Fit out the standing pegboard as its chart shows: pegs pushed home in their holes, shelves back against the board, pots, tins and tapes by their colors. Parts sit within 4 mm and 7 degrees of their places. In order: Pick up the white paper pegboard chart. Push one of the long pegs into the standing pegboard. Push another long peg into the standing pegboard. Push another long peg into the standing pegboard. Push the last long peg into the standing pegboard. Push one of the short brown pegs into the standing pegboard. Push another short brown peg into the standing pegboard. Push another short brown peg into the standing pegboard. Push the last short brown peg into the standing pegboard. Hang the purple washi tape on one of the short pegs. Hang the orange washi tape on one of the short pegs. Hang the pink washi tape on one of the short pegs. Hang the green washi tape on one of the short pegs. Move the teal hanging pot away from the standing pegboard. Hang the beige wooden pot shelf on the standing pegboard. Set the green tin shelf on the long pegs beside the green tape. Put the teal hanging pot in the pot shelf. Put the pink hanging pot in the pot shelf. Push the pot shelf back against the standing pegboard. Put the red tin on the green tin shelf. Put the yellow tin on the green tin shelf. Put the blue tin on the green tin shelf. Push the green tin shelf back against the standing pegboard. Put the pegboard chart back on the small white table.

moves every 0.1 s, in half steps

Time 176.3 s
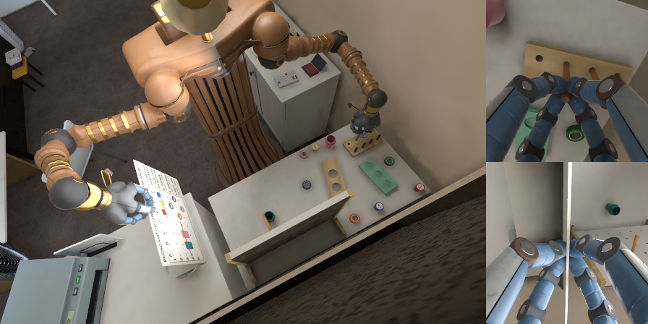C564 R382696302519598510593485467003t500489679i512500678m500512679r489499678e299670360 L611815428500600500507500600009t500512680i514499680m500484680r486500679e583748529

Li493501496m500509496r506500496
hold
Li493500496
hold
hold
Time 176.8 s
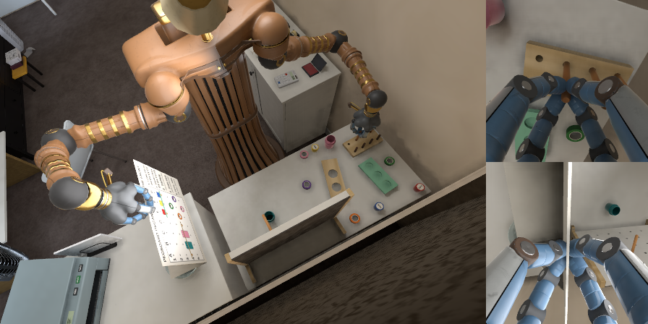C564 R382696302519598510593485467003t500489679i512500678m500512679r489499678e299670360 L611815428500600500507500600007t500512680i513499679m500485680r486500679e583748529

hold
L499496502
L499482502
L499466502
L498458499
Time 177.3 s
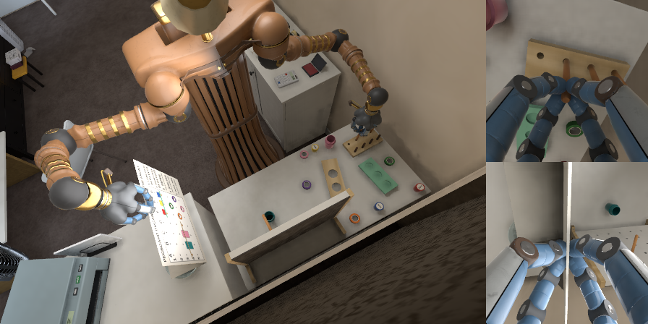C564 R383696302519598510593485467003t500489679i512500678m500512679r489499678e299670360 L611810428501600500507500600007t500512680i513499679m500485680r486500679e583746529

L492458493
L477466471
L460476445e539472457
L446484426e552458441
L438488419e544484427
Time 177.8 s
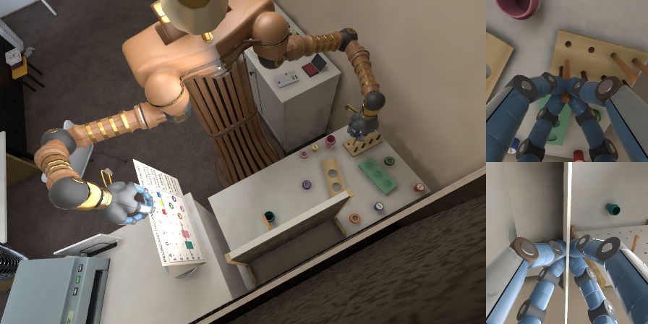C564 R383696302519598510593485467003t500489679i512500678m500512679r489499678e299669360 L601803415501600501507499600007t500512680i513499679m500485680r486500679e591740520

Rt501518488 L432492418497500501500e531512424
L431494420495502502500e523518427
L430494422490504503500e516522433
L429494424485504505500e508528438
L429496426483506504500e504530443
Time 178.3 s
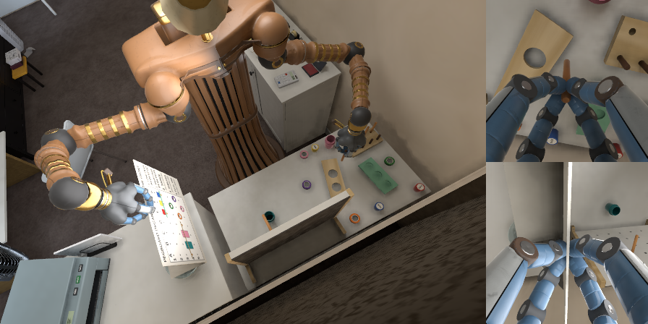C564 R382696302519598510593485467003t500489678i512500678m500512679r489499678e299670360 L582801392498600493509507599007t500512680i513499679m500485680r486500679e597744501

L428496428483506504500e501530444
L423494428483506504500
L423494428481506503500
L425494431481504503500
L424494432481504503500
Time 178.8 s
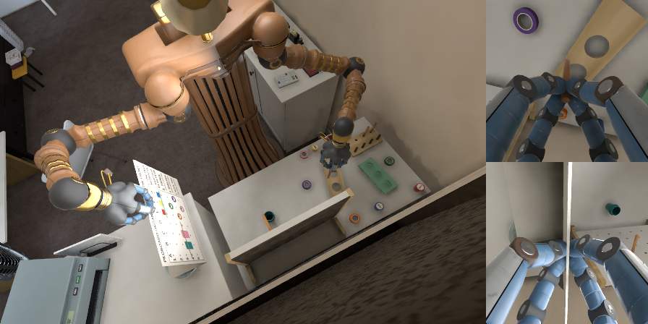C564 R382696302519598510593485467003t500489678i512500678m500512679r489499678e299669360 L561800372495598478513522597007t500512680i513499679m500485680r486500679e597753485

L421494434479504504500e489530448
L419494435479504504500
L420492437478504502500
L419490439478504502500
L416490440478502502500
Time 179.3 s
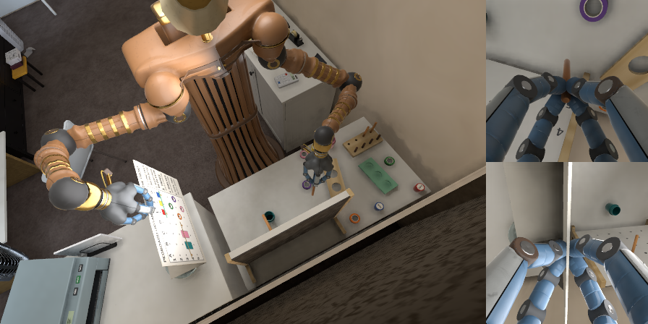C564 R382696302519598510593485467003t500489678i512500678m500512679r489499678e299669360 L538798353492592461516540590007t500512680i513499679m500485680r486500679e593762470

L416490440477502499500e476532443
L416488442477500499500e475532445
L412486445476500501500e467534443
L411486447475500498500e462536444
L411484449473498498500e457538442
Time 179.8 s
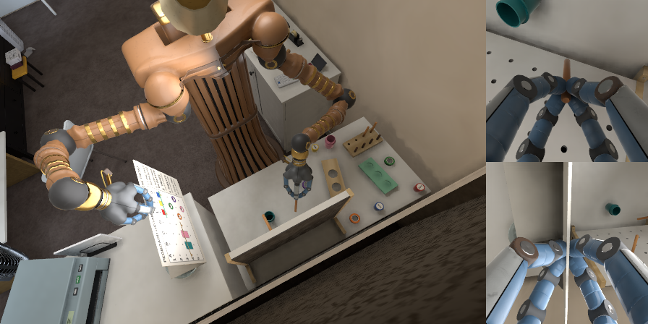C564 R382696302519598510593485467003t500489678i512500678m500512679r489499678e299669360 L514794336492582443517558580007t500512680i513499679m500485680r486500679e584770453

L410482451473496498500e453538440
L412482451473496498500e449536439
L408480454472494495500e443536438
L408478456472494495500e435534437
L407476458470492494500e431532435
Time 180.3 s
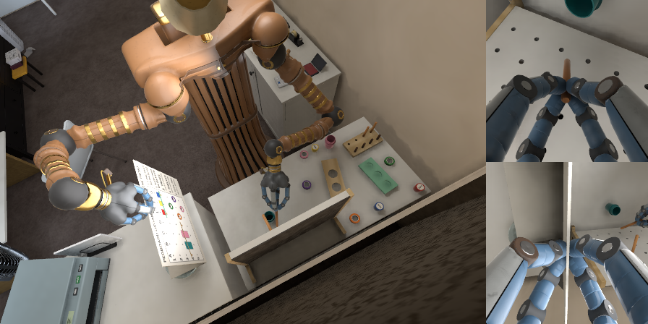C564 R382696302519598510593485467003t500489678i512500678m500512679r489499678e299669360 L489788321498566425515575565007t500512680i513499679m500485680r486500679e569779435

L408474461470490494500e426530433
L407472462468488494500e418526430
L407468464466486493500e410524434
L411468468467484491500e390538453
L419468471469482492500e391532460
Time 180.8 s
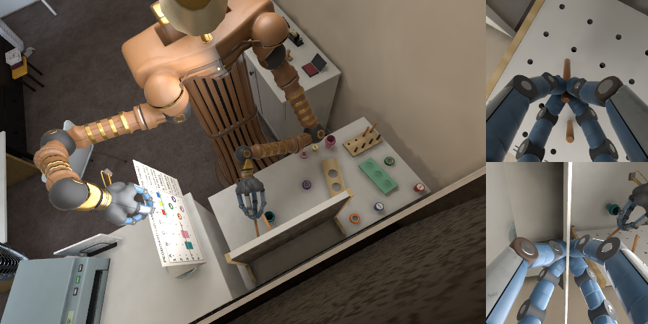C564 R382696302519598510593485467003t500489678i512500678m500512679r489499678e299669360 L464780310512543411514589544007t500511680i513499679m500485680r486500679e545787417

L425468476469482492500e406512449
L429466478467480491500i495500497m500509495e414494439
L432466477467478491500e414484435
L439464475466476488500e414470429
L446462474464472488500e418460426
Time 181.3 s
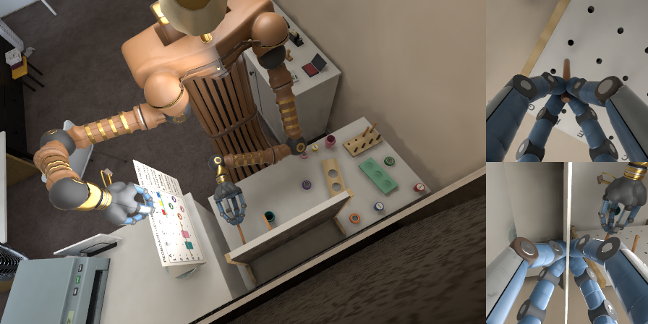C564 R382696302519598510593485467003t500489678i512500678m500512679r489499678e299669360 L446770303534514407515597520007t500512680i513499679m500485680r486500679e521786401

L464470477469476492500e426474453
L485482483477484493500e446500489
L500492494487492495500e471508503
L504496502e488504502
hold
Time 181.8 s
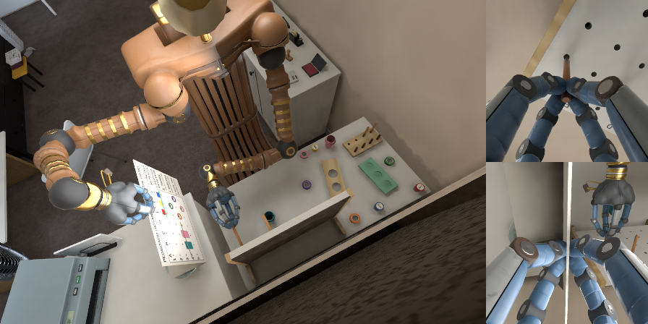C564 R382696302519598510593485467003t500489678i512500678m500512679r489499678e299669360 L443766299544499410518598508007t500512680i513499679m500485680r486500679e509784396

hold
L501498503500500500500
hold
L500500500
L501502498498500499500
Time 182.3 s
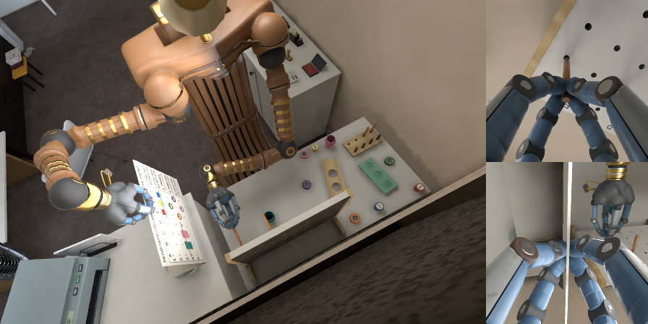C564 R382696302519598510593485467003t500489678i512500678m500512679r489499678e299669360 L443767299545499410518598508007t500512680i513499679m500485680r486500679e509784396

L501504496496500499500
L502506494
L503504493498500499500
L505500493
Rt501518488r521506485 L505496493
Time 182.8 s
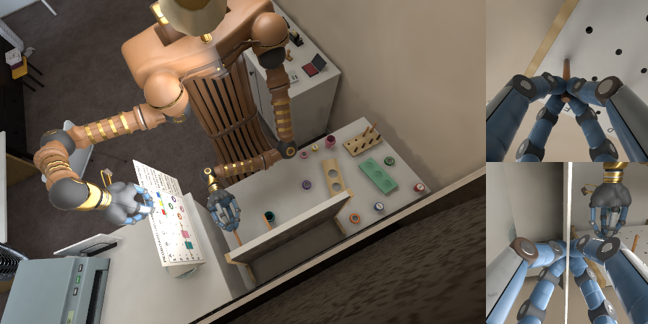C564 R382696302519598510593485467003t500489678i512500678m500512679r489499678e299669360 L443768296545497411519598506007t500512680i513499679m500485680r486500679e509784396

L507496494
L507498494
L507498494
L506498491
L506498491
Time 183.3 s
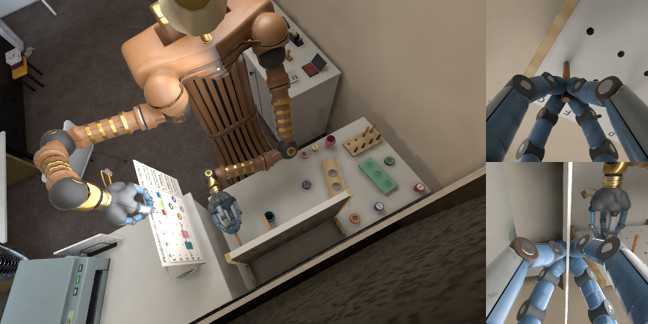C564 R382696302519598510593485467003t500489678i512500678m500512679r489500678e299669360 L445768294545497411519598506007t500512680i513499679m500485680r486500679e510783395

L505498493
L507498494
L507498494
L507498494
L507498494
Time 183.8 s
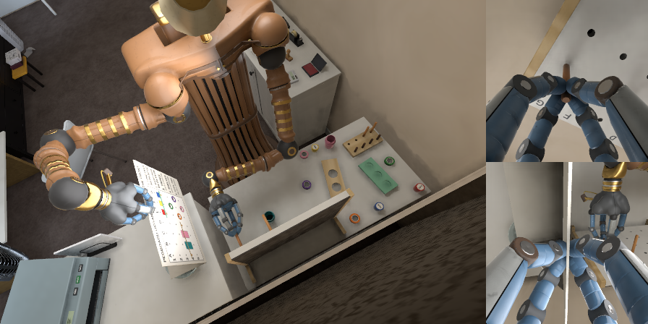C564 R382696302519598510593485467003t500489678i512500678m500512679r489500678e299669360 L446768291545497411519598506007t500512680i513499679m500485679r486500679e510783395

hold
hold
hold
L501498503
hold
Li496501498r506499497
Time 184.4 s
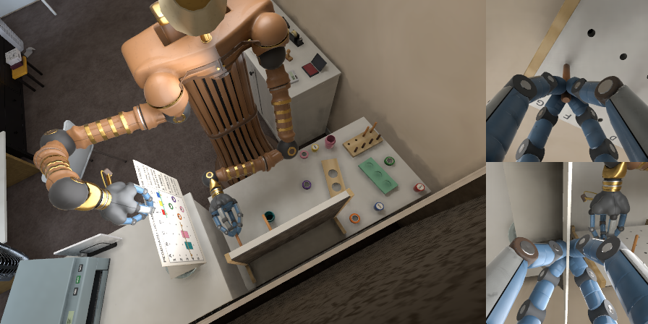C564 R382696302519598510593485467003t500489678i512500678m500512679r489500678e299669360 L446768291545497410519598506007t500512680i513499679m500485679r486500679e510783395

hold
L501498503
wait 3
Lm499507497r504499498
Lt500498499i499500499m500503499r502500499
Lt500501500i501500500m500499500r499500500
Li501500500r499500500
Lt500502500i502500500m500498500r498500500
Lt500503500i503500500m500498500r498500500
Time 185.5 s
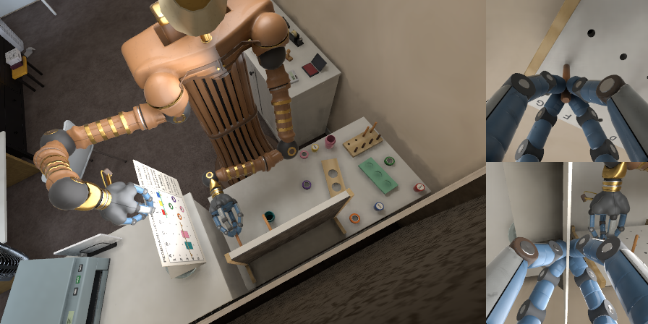C564 R382696302519598510593485467003t500489678i512500678m500512679r489500678e299669360 L446768291545497411519598506011t500514680i515500679m500483680r484500679e510783395

Lt500506500i505500500m500495499r495500500
Lt500510499i509500500m500491499r491500500
Li507500500m500494499r493500500
Lm500497500r496500500
L500498506
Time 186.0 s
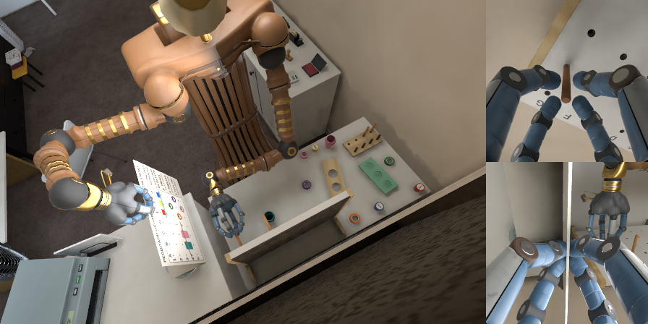C564 R382696302519598510593485467003t500489678i512500678m500512679r489500678e299669360 L446768291545497411519598506028t500524679i524500679m500476679r476500679e510783395

L494498519
L486498533
L481498546501498503500
L485502554503496503500e478522523
L511516554508496507500e487542549
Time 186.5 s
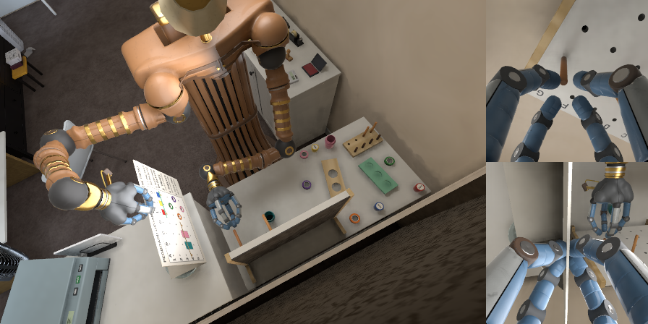C564 R382696302519598510593485467003t500489678i512500678m500512679r489500678e299669360 L443769302545500411517598509028t500524679i524500679m500476679r476500679e507786398

Rt501518488m490483489r521506486 L544528550510494513500
L570538546511492515500
L585542541512490513500
L591544537510492513500e539536570
L592544535510492513500e540532572
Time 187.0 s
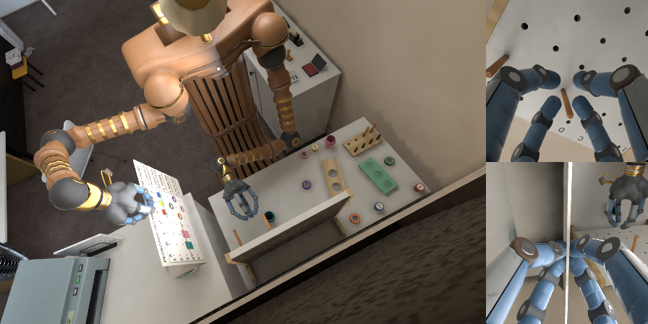C564 R382696302519598510593485467003t500489678i512500678m500512679r489500678e299669360 L464780313550516415503598520028t500524679i524500679m500476679r476500679e515799418

L589540532511492511500e531530573
L583536529509492510500e528524565
L579534528509492510500e549504539
L580534530509492510500e570488520
L585534530511492511500e564490528
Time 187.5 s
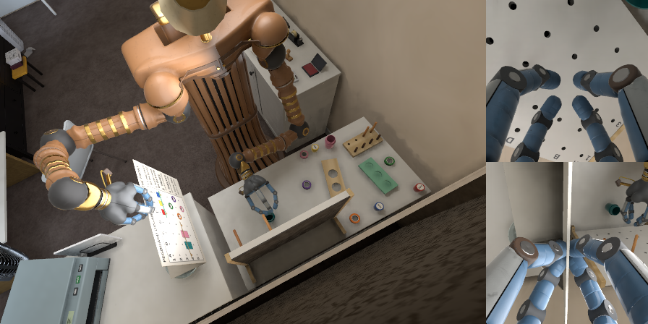C564 R382696302519598510593485467003t500489678i512500678m500512679r489500678e299669360 L486791320552528419492596529028t500524679i524500679m500476679r476500679e529803434

L587534531511492511500e549498544
L584530532511492511500e546498547
L585530535511492511500e548496547
L589530536512492513500e551492549
L595530538512492513500e554486552
